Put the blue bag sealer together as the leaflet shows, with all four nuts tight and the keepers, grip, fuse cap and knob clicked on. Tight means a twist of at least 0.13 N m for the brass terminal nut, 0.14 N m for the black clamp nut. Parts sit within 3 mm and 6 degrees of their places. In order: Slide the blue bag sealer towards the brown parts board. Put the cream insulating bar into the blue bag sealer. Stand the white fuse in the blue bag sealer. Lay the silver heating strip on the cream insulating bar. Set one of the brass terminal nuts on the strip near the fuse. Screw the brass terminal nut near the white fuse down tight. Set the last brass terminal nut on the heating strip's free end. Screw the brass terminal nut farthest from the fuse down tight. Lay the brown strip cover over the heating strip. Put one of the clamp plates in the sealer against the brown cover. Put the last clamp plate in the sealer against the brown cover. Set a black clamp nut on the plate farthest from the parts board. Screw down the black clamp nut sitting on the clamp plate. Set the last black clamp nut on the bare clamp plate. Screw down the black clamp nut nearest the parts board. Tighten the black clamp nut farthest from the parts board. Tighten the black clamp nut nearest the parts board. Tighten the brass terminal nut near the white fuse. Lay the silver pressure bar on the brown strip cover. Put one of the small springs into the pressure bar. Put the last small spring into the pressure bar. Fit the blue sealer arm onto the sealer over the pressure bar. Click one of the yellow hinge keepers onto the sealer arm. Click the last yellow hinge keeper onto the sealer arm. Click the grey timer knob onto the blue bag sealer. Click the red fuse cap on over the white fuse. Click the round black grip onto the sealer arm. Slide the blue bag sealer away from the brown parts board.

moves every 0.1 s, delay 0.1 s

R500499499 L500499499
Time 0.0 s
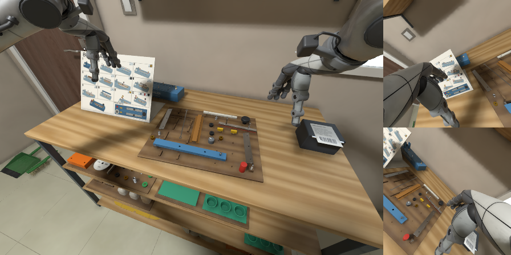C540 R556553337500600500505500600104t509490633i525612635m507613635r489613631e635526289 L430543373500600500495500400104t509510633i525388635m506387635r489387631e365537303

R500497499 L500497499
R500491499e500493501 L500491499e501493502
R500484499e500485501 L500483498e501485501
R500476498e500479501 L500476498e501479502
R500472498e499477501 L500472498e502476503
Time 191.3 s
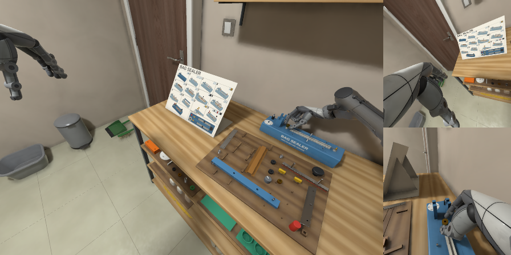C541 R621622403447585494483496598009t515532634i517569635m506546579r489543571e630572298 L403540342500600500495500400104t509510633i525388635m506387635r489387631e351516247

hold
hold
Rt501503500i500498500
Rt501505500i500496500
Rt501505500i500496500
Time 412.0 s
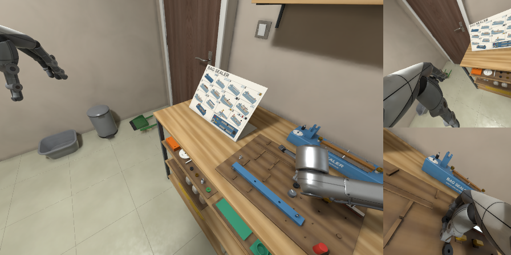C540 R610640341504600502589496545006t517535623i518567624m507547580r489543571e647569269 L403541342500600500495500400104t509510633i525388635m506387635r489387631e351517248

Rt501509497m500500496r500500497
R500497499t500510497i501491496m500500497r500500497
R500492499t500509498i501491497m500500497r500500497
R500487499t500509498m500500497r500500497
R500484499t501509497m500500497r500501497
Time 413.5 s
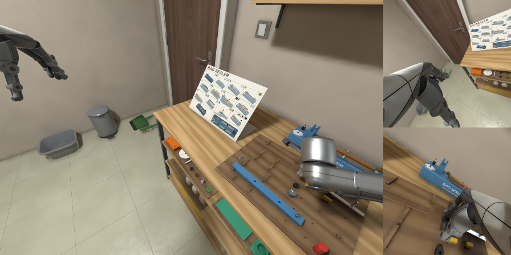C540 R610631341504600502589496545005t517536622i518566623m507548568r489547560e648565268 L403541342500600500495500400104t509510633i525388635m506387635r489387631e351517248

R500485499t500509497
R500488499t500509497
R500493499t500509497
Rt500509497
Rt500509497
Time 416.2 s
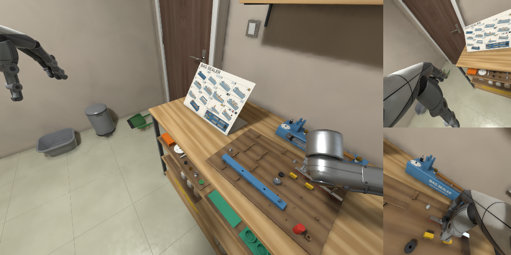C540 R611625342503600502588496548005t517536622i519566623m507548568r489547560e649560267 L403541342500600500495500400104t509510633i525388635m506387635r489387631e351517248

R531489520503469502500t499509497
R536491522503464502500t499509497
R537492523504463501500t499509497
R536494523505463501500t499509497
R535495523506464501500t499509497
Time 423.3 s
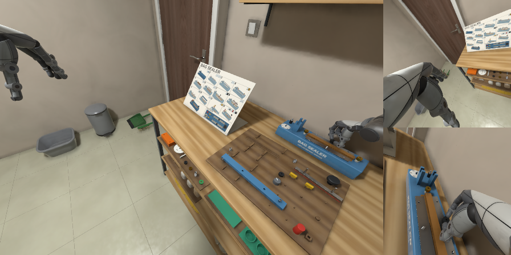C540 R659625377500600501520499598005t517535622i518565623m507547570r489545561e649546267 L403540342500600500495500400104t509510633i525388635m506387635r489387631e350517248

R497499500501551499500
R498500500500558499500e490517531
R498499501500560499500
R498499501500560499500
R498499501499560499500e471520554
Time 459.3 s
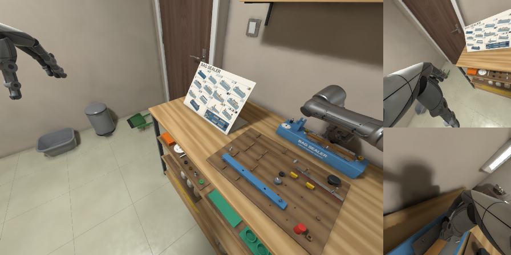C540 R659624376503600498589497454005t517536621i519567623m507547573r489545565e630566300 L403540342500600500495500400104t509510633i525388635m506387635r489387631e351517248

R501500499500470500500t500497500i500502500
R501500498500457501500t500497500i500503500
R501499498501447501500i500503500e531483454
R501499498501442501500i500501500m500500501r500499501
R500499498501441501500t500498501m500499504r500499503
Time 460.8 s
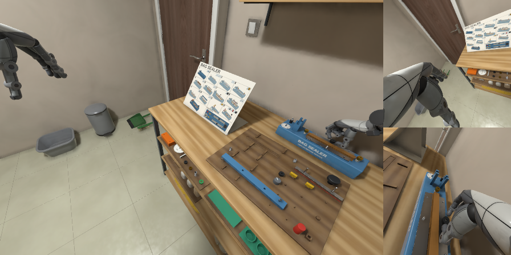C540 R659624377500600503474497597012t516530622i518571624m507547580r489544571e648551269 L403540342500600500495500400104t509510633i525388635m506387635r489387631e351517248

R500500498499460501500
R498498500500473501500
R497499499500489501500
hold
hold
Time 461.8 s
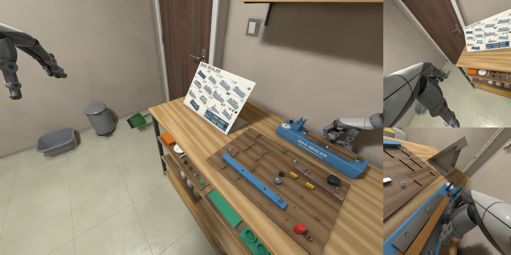C540 R659624377498600503435497576010t517532622i518569624m507547580r489544571e643562281 L403540342500600500495500400104t509510633i525388635m506387635r489387631e351517248

R499498499t500499500i500495500
Rt500501499i500499499
Rt501506498i501496497m500500499r500500499
Rt501510497i501493496m500500497r500500497
Rt501511497i501491496m500500496
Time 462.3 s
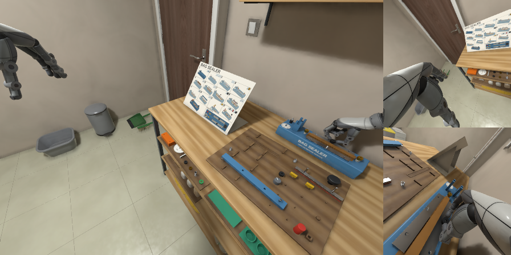C540 R659624377498600503435497576007t517533622i519565623m507547579r489544570e643562281 L403540342500600500495500400104t509510633i525388635m506387635r489387631e351517248

R499499499500509500500t500507499i500495499r500500497
R500500499499525499500t500505499i500498500m500500497r500500497
R500500498499536499500t500505499m500500497
R499501497501538500500t500505499r500501498e512478470 Le499503505
R499501498501537500500
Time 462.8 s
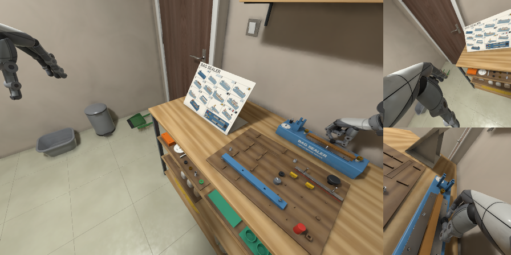C540 R660624377500600501466499594004t517535622i519564623m507547573r489544566e647558273 L403540342500600500495500400104t509510633i525388635m506387635r489387631e351517248

R498501498501537500500
R497502499501537500500
R497502499502537500500e501500497
R498502499501538500500
R498502499501546500500
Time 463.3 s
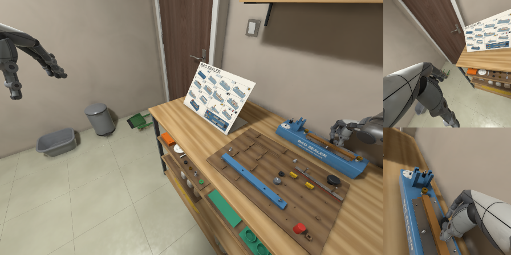C540 R659623377501600502531498595004t517535622i519565623m507547573r489545565e649551266 L403540342500600500495500400104t509510633i525388635m506387635r489387631e351517249

R498502499500555500500
R498502500500560500500t500503499m500500501r500500501
R498502500500560499500e480521546
R498502500499561499500
R498501501499560499500
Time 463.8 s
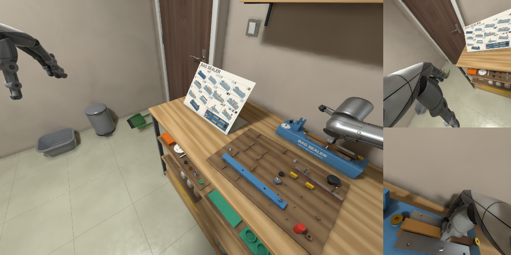C540 R659623377502600501597498526004t517535622i519565623m507547574r489545566e645559278 L403540342500600500495500400104t509510633i525388635m506387635r489387631e351517249

R498501500499554499500
R498501500498546499500
R498501499498529499500t500504499i501496498r500500499
Rt500505499i501495498m500500499
R499501498500502500500t499504499i501493498m500501498r500500498
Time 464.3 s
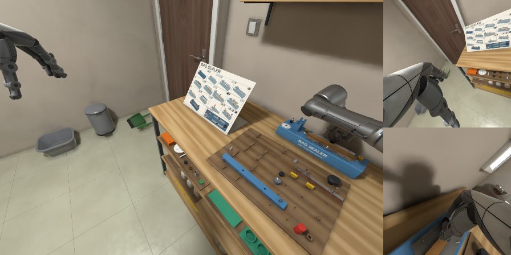C540 R659623376503600498588497452004t517536622i519566623m507547574r489545565e630567300 L403540342500600500495500400104t509510633i525388635m506387635r489387631e351517248

Rt499505498i501492497
Rt500504499i501494498
Rt500502499i500498499m500499500
R498501499500498500500t500501500i500501500m500499501r500500501
R499501499500496500500t500499500
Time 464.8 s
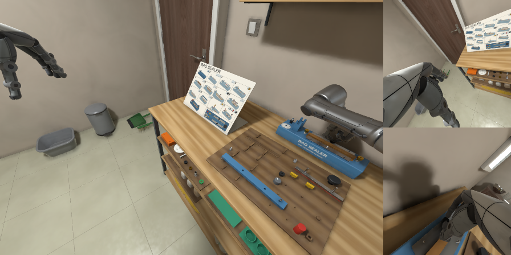C540 R659623377503600499588497452004t517536622i519566623m507547572r489545564e629568300 L403539342500600500495500400104t509510633i525388635m506387635r489387631e351517248

R499501499500493500500i500501500e504496495
R500501499500480500500t500498500i500502500
R500501498500466500500t499496500i499504500
R501500498500453501500
R501499498500446501500i500502500
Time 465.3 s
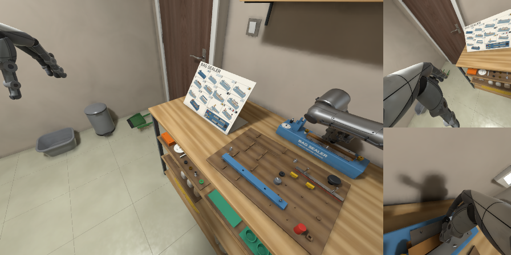C540 R659624377503600499599496486009t517533622i518570623m507547573r489545564e635565293 L403539342500600500495500400104t509510633i525388635m506387635r489387631e351517248

R501498498501442501500m500500503r500499503e527480451
R501498498501441501500t500499500m500500505r500499505 Le499502504
R501498499501440501500m499500505r500499505e517478459
R500499499501442501500m499500504
R501497499502450501500t500499501r500500502
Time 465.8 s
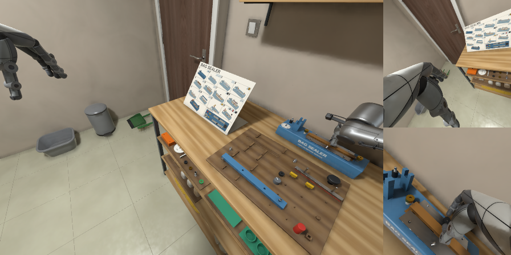C540 R659624377503600500554499584012t517531622i518571623m506547579r489543570e649554268 L403539342500600500495500400104t509510633i525388635m506387635r489387631e351517248

R501497499502458501500e502484492 Le499502503
R502497499502462501500
R502498500501464501500i499500500
R501498501501465501500
R499496502501465501500m500500501e495523516 Le499502503
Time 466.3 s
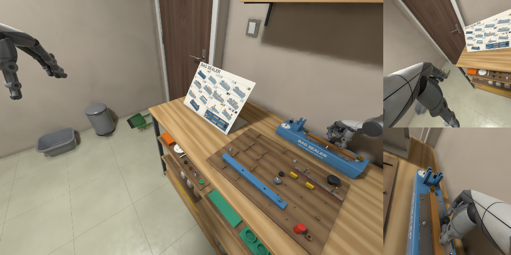C540 R659625377501600502494498600012t516530622i518571623m506547579r489544571e649549267 L403540342500600500495500400104t509510633i525388635m506387635r489387631e351517249

R499497501500464501500e492537522
R500499499499459501500
R499500499500464501500
R497499499500480501500
hold
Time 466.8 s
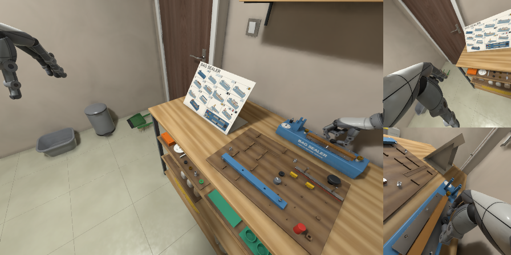C540 R659624377498600503436496577012t516530622i518572623m506547580r489544571e644562279 L403539342500600500495500400104t509510633i525388635m506387635r489387631e350517248

R499497498500499500500
hold
R500499499
hold
Rt500504500i500497500
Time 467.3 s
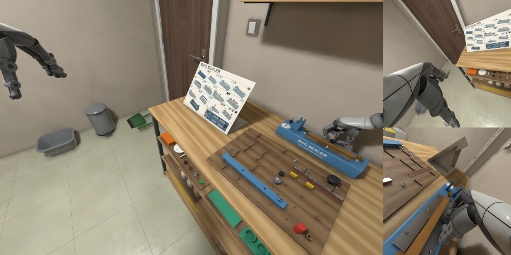C540 R659624377498600503435497576012t516530622i518572623m506547580r489544571e643562281 L403539342500600500495500400104t509510633i525388635m506387635r489387631e350517248

Rt501505500i501496500
Rt501505500i501495500
Rt500500499i500495500
Ri500495500
Ri500495500
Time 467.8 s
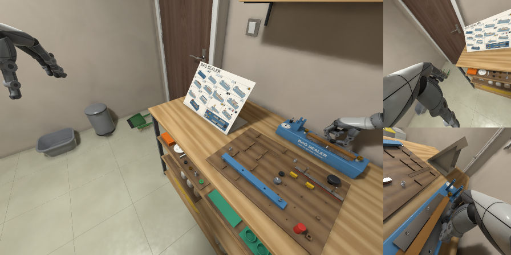C540 R659624377498600503435497576007t517533622i518567624m506547580r489544571e643562281 L403539342500600500495500400104t509510633i525388635m506387635r489387631e350517249

Rt500505499i500498498m500501500
Rt501509498i501495497m500500497r500500497
Rt501512497i501492496m500500496
Rt500506499i500497499r500500497
R499499500500508500500t500505499m500500497r500500497
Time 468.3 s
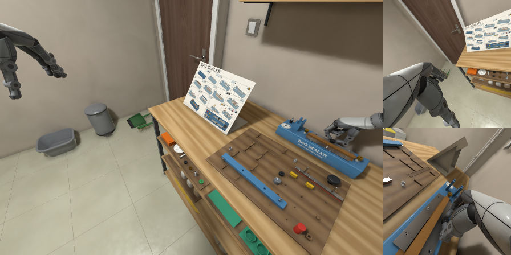C540 R659624377498600503435497576004t517535622i519564623m507547577r489544568e643562281 L403539342500600500495500400104t509510633i525388635m506387635r489387631e350517249

R500499500499523500500t500505499m500500497
R500500499500535500500i500498499m500501498r500501498
R499500497500539500500
R498501497501538500500
R498502498501537500500
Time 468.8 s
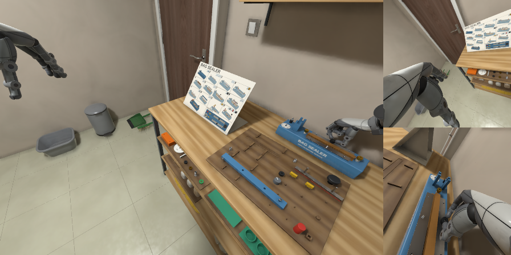C540 R660623377500600502485498599004t517535622i519564622m507548574r489545565e649555268 L403539342500600500495500400104t509510633i525388635m506387635r489387631e350517249

R497501499501537500500
R497501499501538500500
R497502499501541499500
R498502500500548499500
R498502500500556500500
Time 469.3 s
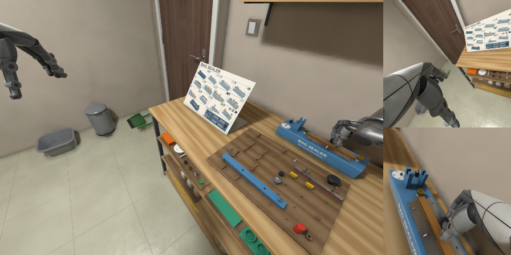C540 R659623377501600502547498588004t517536622i519565623m507548574r489545565e650555265 L403539342500600500495500400104t509510633i525388635m506387635r489387631e350517249

R498502500500559499500
R499501501500560499500
R499501501499561499500
R499501500499560499500e464521559
R499501500498555499500
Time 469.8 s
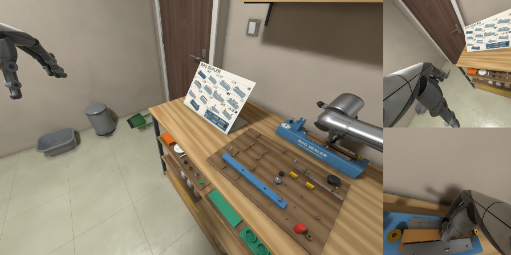C540 R659623377502600501600498502004t517536622i519565623m507548574r489545565e642567283 L403539342500600500495500400104t509510633i525388635m506387635r489387631e351517249

R498501499498545499500
R498501498498527499500t500505499i501495499m500500499r500500499
Rt500505499i501493498m500500498
Rt500505498m500500498r500501498
R499501498t500506498i501491497m500500498
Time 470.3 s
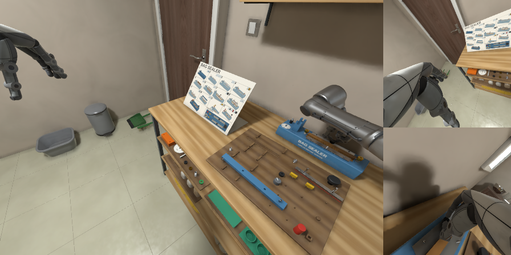C540 R659624377503600499588497452004t517537622i519566624m507548572r489545564e628572300 L403540342500600500495500400104t509510633i525388635m506387635r489387631e351517248

Rt500505499i501494498
Rt500501500i500498500m500500501r500499501
R499501498500498500500t500499500i500501500
R499501498500496500500
R499501498500492501500t500498500i500501500
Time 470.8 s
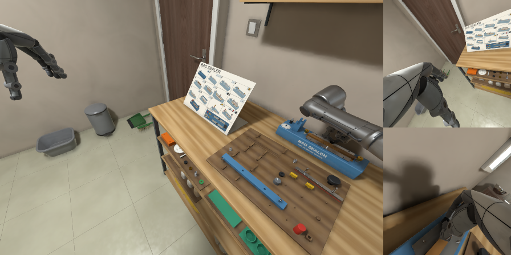C540 R659624377503600499588497453004t517536622i518566624m507548572r489545564e628572300 L403540342500600500495500400104t509510633i525388635m506387635r489387631e351517248

R500501499499479501500t500498500i500502500
R501500499500464500500t499496500i499504500e526490469
R501500498500452500500i499505500
R501499497500445501500t500497500i500503500
R501498497501442501500i500501500m500499504r500499504
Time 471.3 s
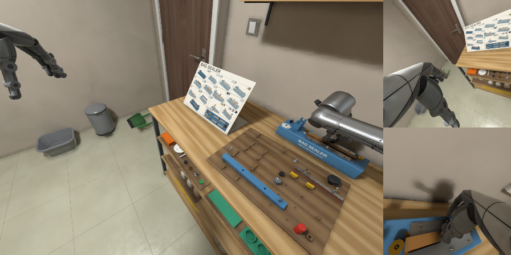C540 R659624377504600499600497508011t517532622i518572624m507548572r489545564e638568288 L403539342500600500495500400104t509510633i525388635m506387635r489387631e351517248

R501498498501441501500t500499500i500499500m500499506r500499505e523479452
R501499499501441501500t500499500m500500506r500499505
R501498499501442501500r500500503
R501498499502450501500m500500502r500500502e507479481
R502497499502458501500m500500501
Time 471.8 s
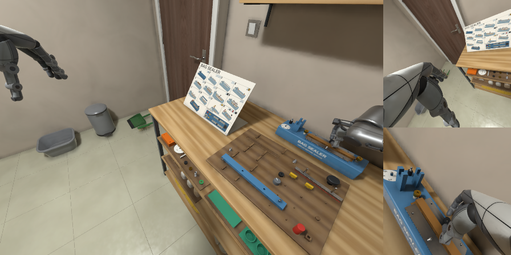C540 R659625377502600501537498593012t516531622i518572624m507547579r489543571e649557265 L403540342500600500495500400104t509510633i525388635m506387635r489387631e350517248

R502497499501462501500
R502497500501463501500
R501498500501463501500
R500497501501463501500e493523522
R500497501500460501500
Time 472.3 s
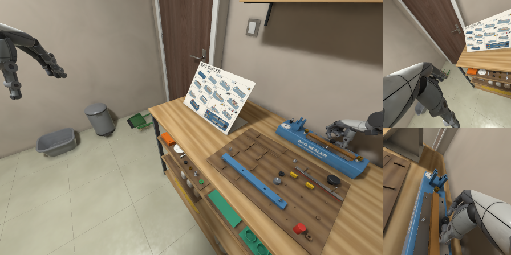C540 R659624377500600503471497596012t516530622i518572624m507547580r489543571e648557269 L403539342500600500495500400104t509510633i525388635m506387635r489387631e350517249

R500499500500458501500
R498498499500469501500
R497499499500486501500
hold
R499498498
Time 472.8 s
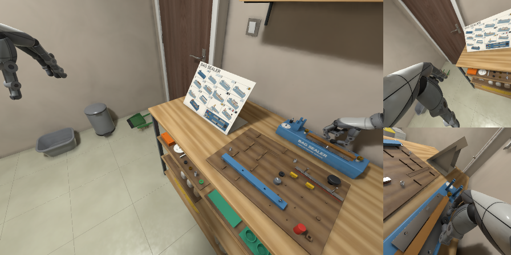C540 R659624377498600503434496575012t516530622i518572624m507547580r489543571e643563280 L403540342500600500495500400104t509510633i525388635m506387635r489387631e350517248

hold
R499499499
Rt500502500i500497500
Rt501504500i501495500
Ri501495500
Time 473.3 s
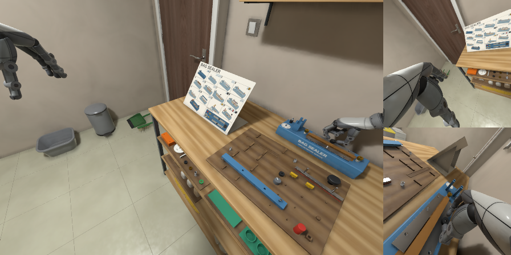C540 R659624377498600503435497576011t517531622i518570624m507547580r489543571e643564281 L403540342500600500495500400104t509510633i525388635m506387635r489387631e350517248

Rt500499500i501495500
Ri500495500
Rt500501500i500499500
Rt500506499i500496498m500500499r500500499
Rt501508498i501494496m500500496r500500497
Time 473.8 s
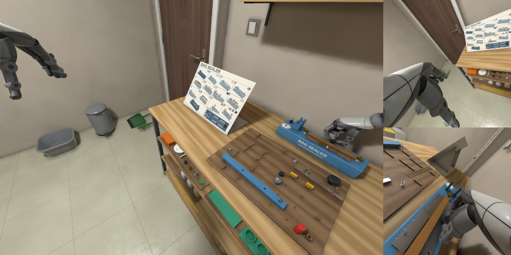C540 R659624377498600503435497576008t517532622i519565624m507547580r489543571e643563281 L403540342500600500495500400104t509510633i525388635m506387635r489387631e351517248

R500499499500506500500t500505499i500496498
R500499499499522499500t500505499m500500497r500500497
R500500498499535499500t500505499i500498500m500500497r500500497
R499500497500540500500t500504499m500500497r500500497
R498501497501539500500t500504499r500501498
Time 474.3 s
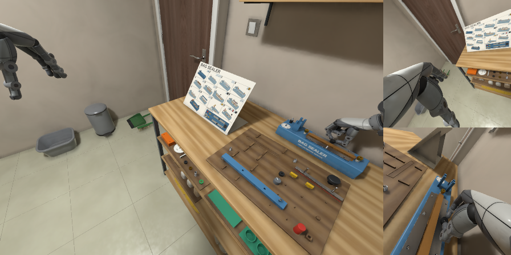C540 R660623377500600501471499596004t517535622i519564623m507547574r489543566e648558270 L403539342500600500495500400104t509510633i525388635m506387635r489387631e351517249

R498502498501539500500t500504499m500501499
R497501498502540500500t500503499e504500487 Le500501503
R497501499502541500500t500503499i501497499
R498502499501544500500t500503499i501496499m500500501
R498502499500551500500t500504499i501495498
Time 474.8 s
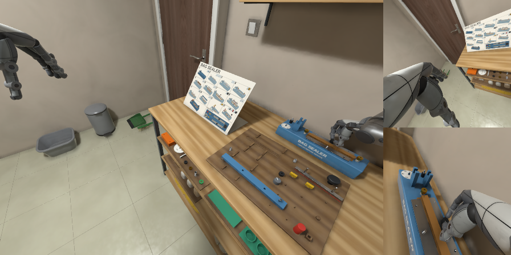C540 R659624377501600502542498591005t517535622i519564623m507548573r489544565e650558265 L403540342500600500495500400104t509510633i525388635m506387635r489387631e350517249

R498502499500557499500t500505499i501494498m500500499r500501499
R498501500500560499500t500506498m500500498
R498501500500560499500t500507498i501493497m500500497r500501498e476523550
R498501500500560499500t500508498i501492497
R498501501499558499500t500509497m500501498r500501498
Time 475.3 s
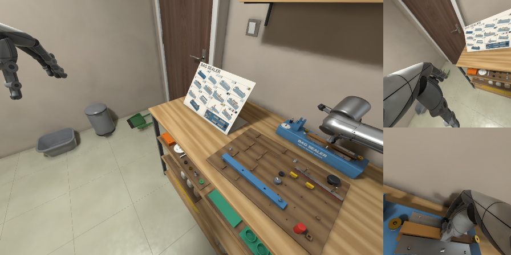C540 R659623377502600501598497519005t517534622i519564623m507548571r489546563e644567279 L403539342500600500495500400104t509510633i525388635m506387635r489387631e351517249

R498501501499553500500t500509497m500501498
R497501500499542500500t500509497r500501498
R497501500499523499500t500509497i501492496
R498501500499508499500t500508497
Rt500508497
